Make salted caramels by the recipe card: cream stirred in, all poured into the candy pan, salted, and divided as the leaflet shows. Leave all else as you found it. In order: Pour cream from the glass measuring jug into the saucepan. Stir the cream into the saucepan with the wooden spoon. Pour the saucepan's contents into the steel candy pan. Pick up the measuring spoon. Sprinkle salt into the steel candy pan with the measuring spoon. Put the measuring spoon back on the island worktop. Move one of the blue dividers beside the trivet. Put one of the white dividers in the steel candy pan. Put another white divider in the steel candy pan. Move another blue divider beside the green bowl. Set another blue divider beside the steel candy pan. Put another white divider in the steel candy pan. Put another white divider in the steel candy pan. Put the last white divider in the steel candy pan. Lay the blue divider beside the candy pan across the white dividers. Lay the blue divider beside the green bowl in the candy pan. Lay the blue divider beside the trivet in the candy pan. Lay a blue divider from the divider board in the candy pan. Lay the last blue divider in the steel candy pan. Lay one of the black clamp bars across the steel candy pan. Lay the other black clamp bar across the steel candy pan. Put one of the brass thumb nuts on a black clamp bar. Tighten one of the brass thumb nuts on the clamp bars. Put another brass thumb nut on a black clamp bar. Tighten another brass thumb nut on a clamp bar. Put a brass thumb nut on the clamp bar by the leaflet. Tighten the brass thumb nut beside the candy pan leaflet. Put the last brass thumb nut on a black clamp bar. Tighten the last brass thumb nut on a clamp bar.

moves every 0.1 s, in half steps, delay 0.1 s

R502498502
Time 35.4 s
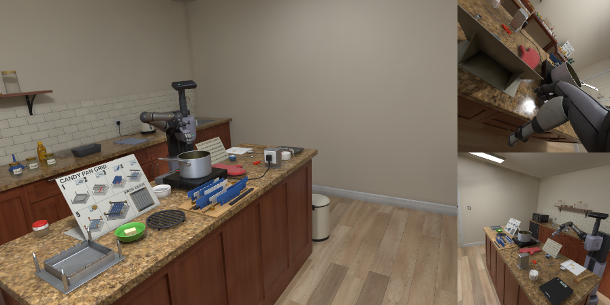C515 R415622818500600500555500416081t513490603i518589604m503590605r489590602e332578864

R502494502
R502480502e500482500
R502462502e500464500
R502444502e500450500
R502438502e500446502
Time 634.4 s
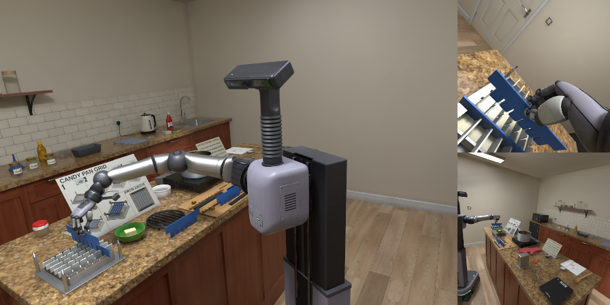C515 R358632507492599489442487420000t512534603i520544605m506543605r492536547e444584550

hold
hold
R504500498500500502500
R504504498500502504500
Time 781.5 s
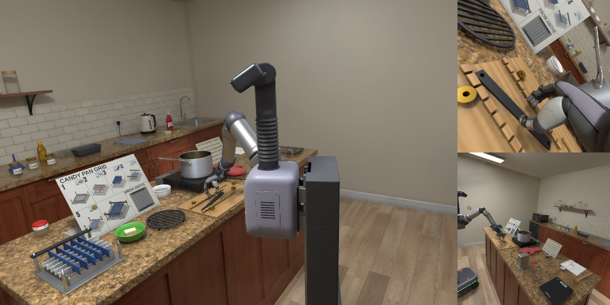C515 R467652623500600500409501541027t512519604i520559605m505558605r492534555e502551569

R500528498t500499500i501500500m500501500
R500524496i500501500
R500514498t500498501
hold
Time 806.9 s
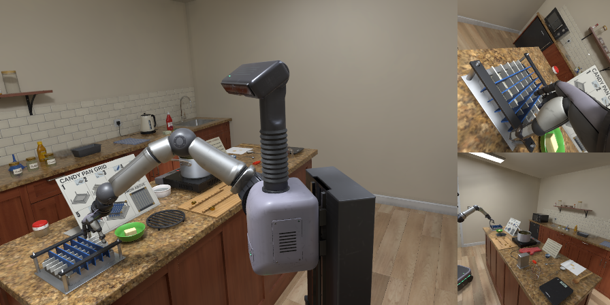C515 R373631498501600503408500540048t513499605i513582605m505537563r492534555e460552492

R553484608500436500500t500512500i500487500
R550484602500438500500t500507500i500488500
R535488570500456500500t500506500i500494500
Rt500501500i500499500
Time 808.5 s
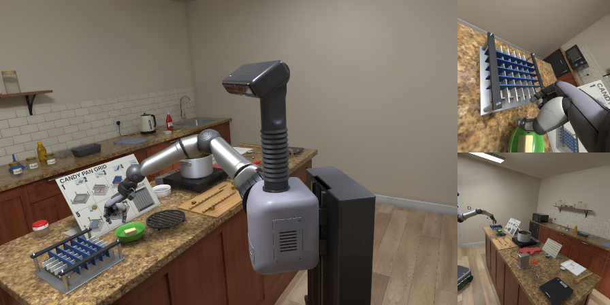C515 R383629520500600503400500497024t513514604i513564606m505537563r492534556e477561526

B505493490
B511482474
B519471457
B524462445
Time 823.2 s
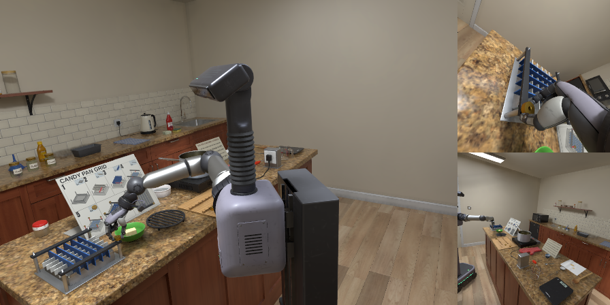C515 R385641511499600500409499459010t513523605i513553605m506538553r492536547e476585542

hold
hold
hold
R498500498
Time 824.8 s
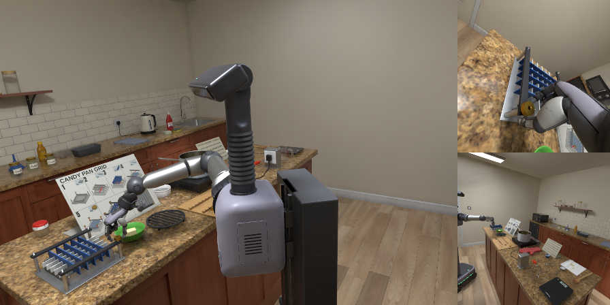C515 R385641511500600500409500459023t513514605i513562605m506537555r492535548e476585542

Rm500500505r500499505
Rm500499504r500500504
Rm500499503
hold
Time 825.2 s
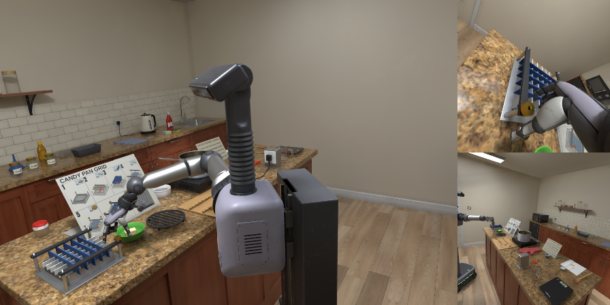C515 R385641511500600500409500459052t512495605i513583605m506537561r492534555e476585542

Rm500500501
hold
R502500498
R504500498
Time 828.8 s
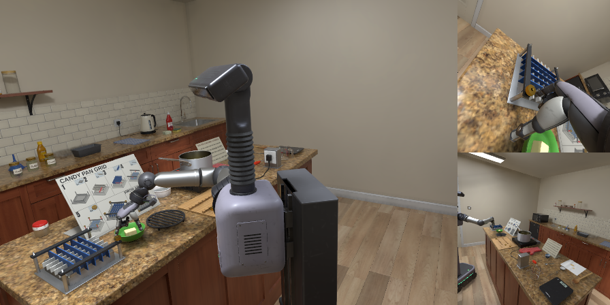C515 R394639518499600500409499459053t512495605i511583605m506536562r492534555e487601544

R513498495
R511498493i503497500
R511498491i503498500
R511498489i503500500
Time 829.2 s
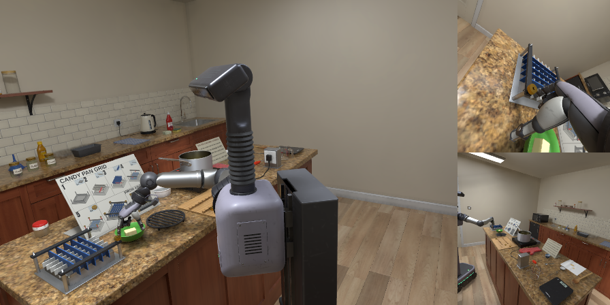C515 R396639518499600500409499459051t512495605i511580605m506536562r492534555e489603544

R511498487
R510498485i503503500
R508498483i504504500
R506498483i504506500
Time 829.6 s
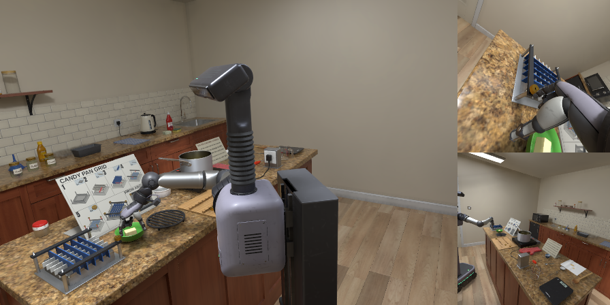C515 R398639517499600500409500459050t512495605i512577606m506536562r492534555e490605544

R502498482i503508499
R500498484i502508499
R500498484i501509498
R498498484i501510498
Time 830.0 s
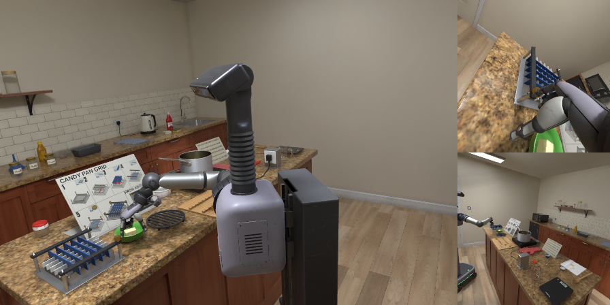C515 R399639515500600500409500459050t512495605i514578607m506536562r492534555e490605543

R496498483i500511497
R492498485
R491498487i499511496
R489498489i499510496
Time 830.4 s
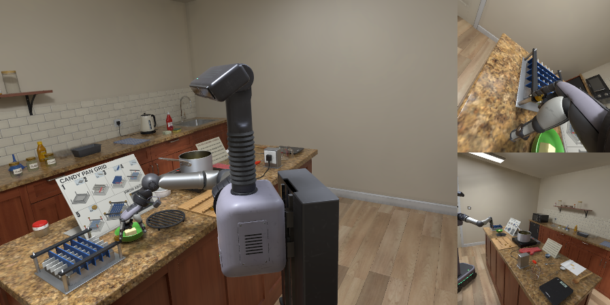C515 R399639513500600500409500459052t512495605i515582606m506536562r492534555e490605544

R491498493500500500500
R489498493i498506497
R490498495
R490498495i497503498
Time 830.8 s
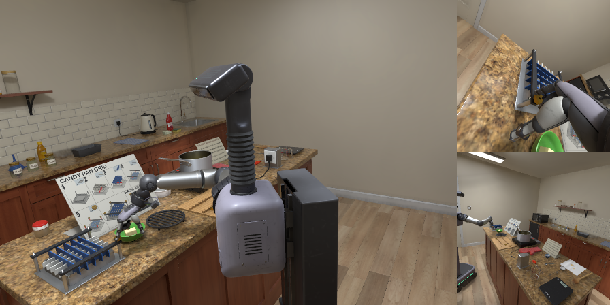C515 R397639512500600500409500458055t512495605i514587605m506536562r492534555e488602544

R492498497i498502498
R492498499i498501498
R492498499i499501498
Ri498503497
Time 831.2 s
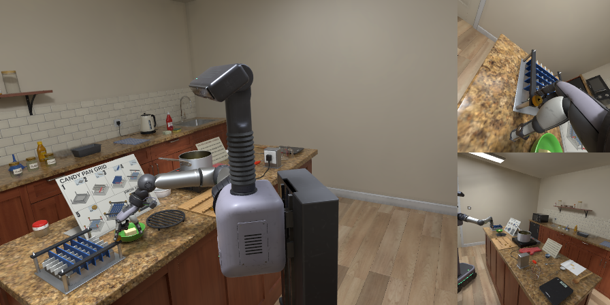C515 R395639511500600500409500458053t512495605i513585605m506536562r492534555e487600544

Ri498505496
Ri498505496
Ri499503498
Ri501497502
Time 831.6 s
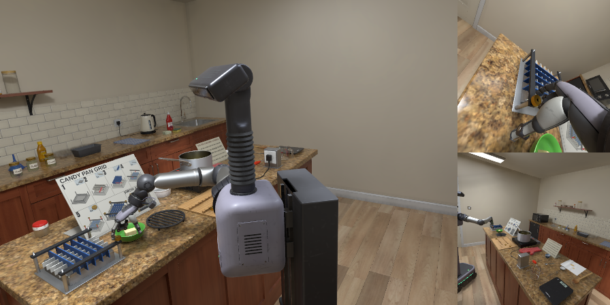C515 R395639512500600500409500458056t512495605i511590601m506536562r492534555e486600544

R500500498i501494504
R498500500
R496500504i501495502
R493500505
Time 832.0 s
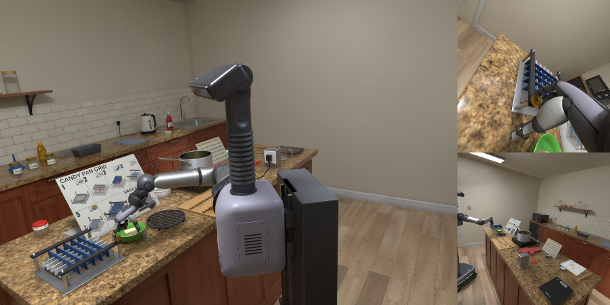C515 R394639512500600500409500458054t512495605i512587604m506536562r492534555e486599544

R493500507i500495502
R493500507
R493500509i499495501
R495500512
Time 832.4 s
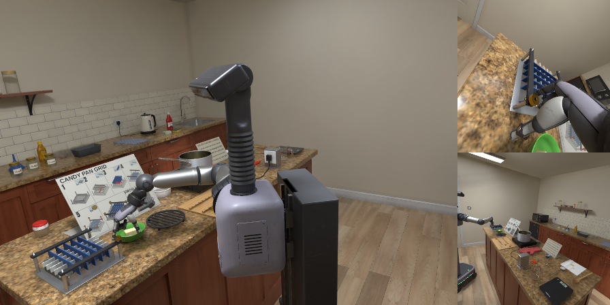C515 R393639513500600500409500458054t512495605i514585605m506536562r492534555e485598544

R497500512i498495501
R499500512
R501500512i497494501
R501500512i497493501
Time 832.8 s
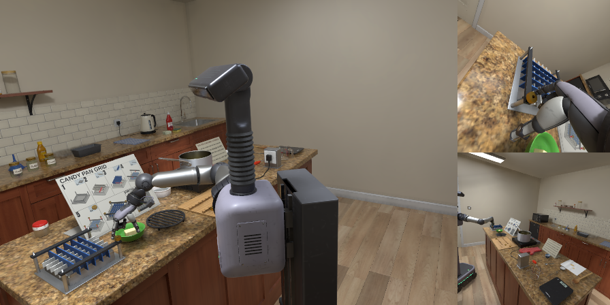C515 R392639515500600500409500458054t512495605i514586605m506536562r492534555e485598544

R503500512i498492502
R505498509
R507498507
R510500505i501493501
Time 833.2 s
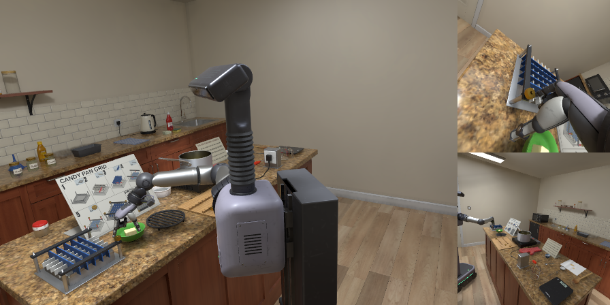C515 R392639517500600500409500459053t512495605i511584605m506536562r492534555e485598544

R510500505
R510500503
R510498501i502497501
R512498499i502499501
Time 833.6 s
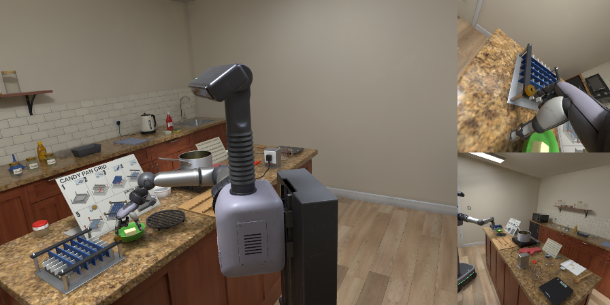C515 R394639518500600500409500459051t512495605i511579606m506536562r492534555e487600544

R510498497i502501500
R511498495i502502500
R511498493i502502499
R511498491i502503499
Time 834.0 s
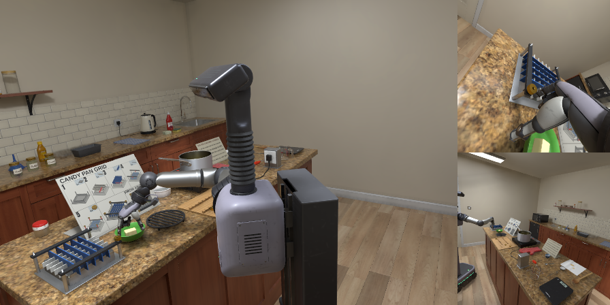C515 R396639519500600500409500459051t512495605i512580606m506536562r492534555e488602544

R509498489i503503499
R510498485i503504500
R510498483i504504500
R508496481i505504500
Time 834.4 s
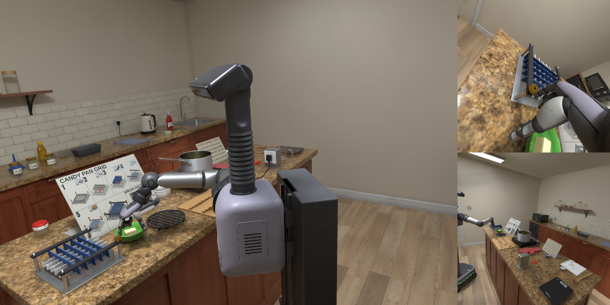C515 R397640518500600500409500460052t512495605i510581605m506536562r492534555e489604544

R506496479i506505500
R502498480i506507499
R500498482i504509498
R498498486i502509498
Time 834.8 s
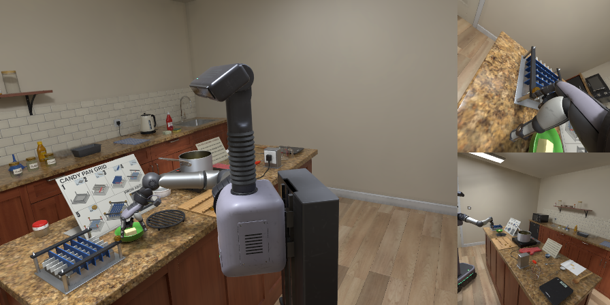C515 R399639515500600500409500459050t512495605i515579607m506536562r492534555e490605544

R496498485i502511497
R496498485i502512496
R493498487i501511496
R491498489
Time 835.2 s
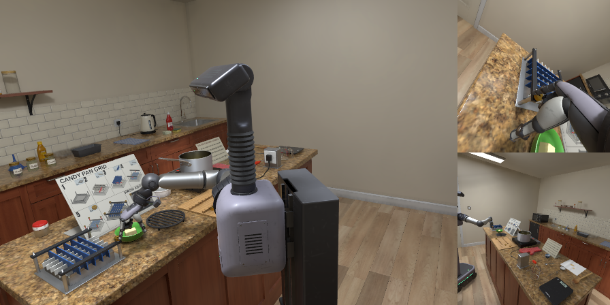C515 R398639513500600500409500459054t512495605i517585606m506536562r492534555e490604544

R493500491i496501499
R493500491i496498500
R493498493i498498500
R492498495i498499500
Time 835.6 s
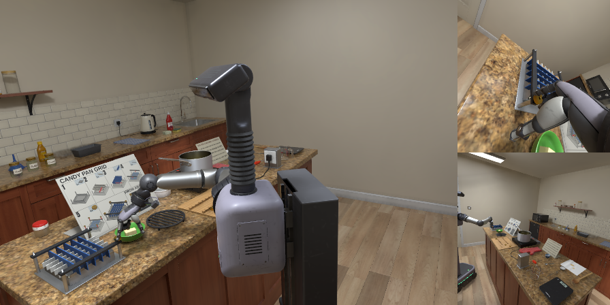C515 R397639512500600500409500458053t512495605i514583606m506536562r492534555e488602544

R492498497i498501499
R490500499i497502498
R490500501i497503498
R490500503i497505497
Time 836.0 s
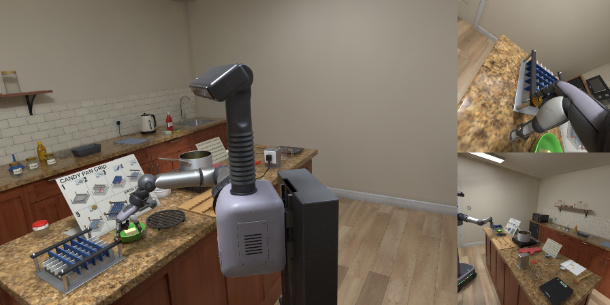C515 R396639511500600500409500458051t512495605i514579607m506536562r492534555e487600544

R489500507i497506496
R487500509i497508496
R487500511i497507496
R491498511i496505497
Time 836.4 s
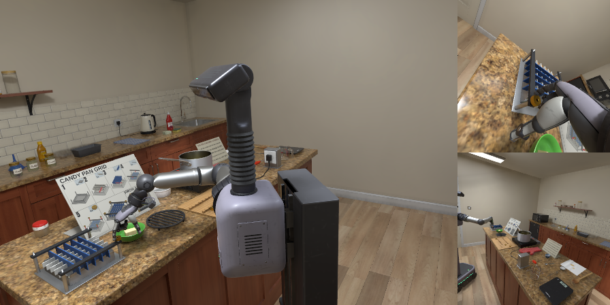C515 R394639512500600500409500458054t512495605i513586604m506536562r492534555e486599544

R495498510i497501499
R497498508i500497502
R497498506i502495503
R497498508
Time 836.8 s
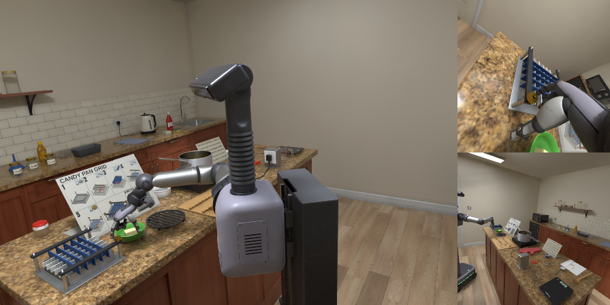C515 R393639514500600500409500458055t512495605i511588603m506536562r492534555e485598544

R499500510i502495502
R501500510i501495502
R503500510i501494502
R505498507
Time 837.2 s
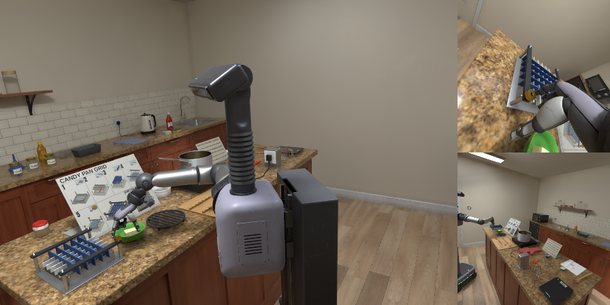C515 R392639516500600500409500458054t512495605i513586605m506536562r492534555e485598544

R505498507i500494502
R508498505
R510498505i500493502
R510500503
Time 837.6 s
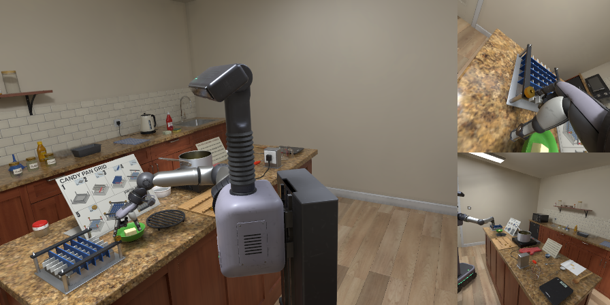C515 R393639518500600500409500459053t512495605i512585605m506536562r492534555e486599544

R510500501i501494502
R508500499
Ri501495501
hold
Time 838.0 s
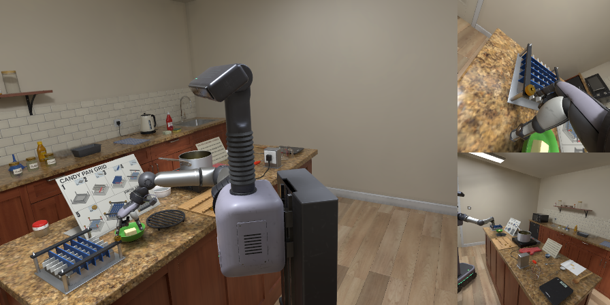C515 R394639518500600500409500459052t512495605i512583606m506536562r492534555e487601544

hold
Ri502498500
hold
Ri502499500
R506498497
R511498495i502500500
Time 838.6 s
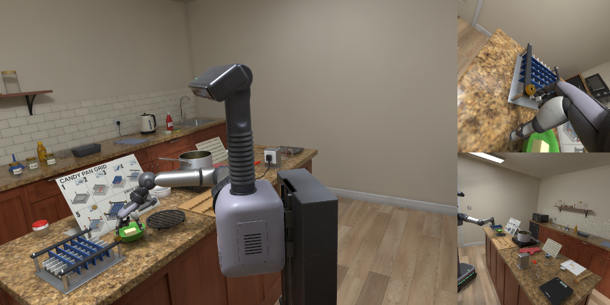C515 R394639519500600500409500459052t512495605i512581605m506536562r492534555e487601544

R513498493
R513498491
R511498489
R511498487i503499501
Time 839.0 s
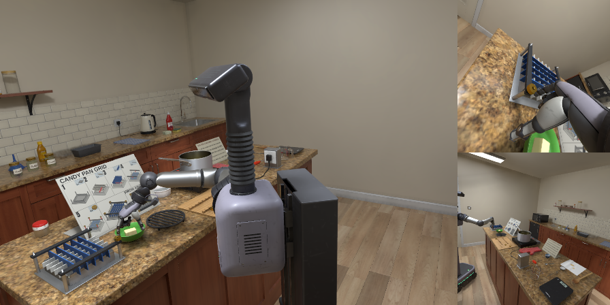C515 R396639519500600500409500459053t512495605i512583605m506536562r492534555e489603544

R512498485
R510498483i505499501
R510498481i506500501
R508500479
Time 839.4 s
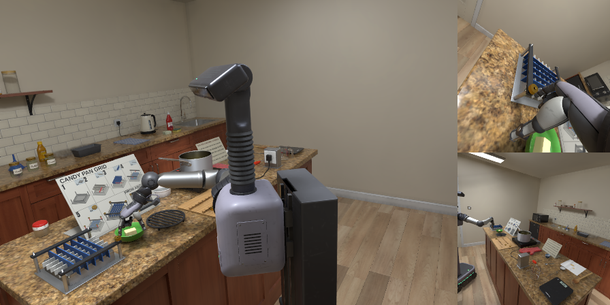C515 R397639518500600500408500460051t512495605i510581605m506536562r492534555e490604544

R504500478i505505500
R500500482i503507499
R498500486i502508498
R498500486i502509498
